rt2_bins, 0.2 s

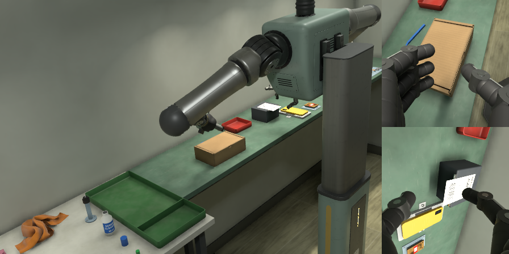R 448 -414 1014, 64 0 -77, 75 20 63, 58, tips 0 -47 145, 23 102 129, 0 29 147, -23 98 133. L 457 101 1059, 34 -74 -57, -94 -27 -22, 33, tips 0 29 144, 23 -21 146, 0 -21 146, -23 -21 146. Base. Camera -737 1266 1798, 69 -60 -40, -69 -72 -11

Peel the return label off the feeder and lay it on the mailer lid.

0 136 110 129 145 117 108 160 128 133 128 128 128 128 128 128 128 128 128 128 121 137 133 111 164 158 194 128 126 128 128 128 128 128 128 128 128 127 128 128 128 128
